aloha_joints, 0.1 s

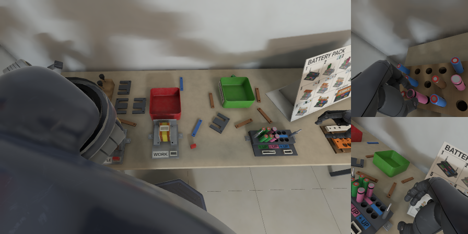R joints 37 68 -50 23 98 -85 -76, 614 -302 993, -8 32 -94, 55 80 23, 40, tips 15 19 125, 24 74 126, 6 74 125, -10 40 66, -21 39 60. L joints 92 41 -12 64 16 -68 -13, 177 776 947, 0 0 -100, -37 -93 0, 5, tips 15 -33 124, 15 -61 125, 7 -45 63, -10 -42 56, -22 -42 51. Torso joints 682. Base. Head 34 60. Camera 88 38 1526, 41 27 -87, 55 -83 0
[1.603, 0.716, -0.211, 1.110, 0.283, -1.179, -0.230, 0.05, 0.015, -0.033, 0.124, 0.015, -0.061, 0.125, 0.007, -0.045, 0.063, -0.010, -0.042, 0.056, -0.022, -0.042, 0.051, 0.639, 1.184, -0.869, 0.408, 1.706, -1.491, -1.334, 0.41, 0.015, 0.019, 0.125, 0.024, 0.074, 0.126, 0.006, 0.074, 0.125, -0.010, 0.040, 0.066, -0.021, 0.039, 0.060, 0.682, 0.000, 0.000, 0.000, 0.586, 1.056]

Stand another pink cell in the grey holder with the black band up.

[1.596, 0.781, -0.197, 1.179, 0.288, -1.318, -0.208, 0.00, 0.016, -0.046, 0.119, 0.018, -0.048, 0.121, 0.007, -0.045, 0.063, -0.010, -0.044, 0.055, -0.022, -0.042, 0.051, 0.639, 1.184, -0.869, 0.408, 1.706, -1.491, -1.335, 0.41, 0.015, 0.019, 0.125, 0.024, 0.074, 0.126, 0.006, 0.074, 0.125, -0.010, 0.040, 0.067, -0.021, 0.039, 0.060, 0.682, 0.000, 0.000, 0.000, 0.587, 1.055]
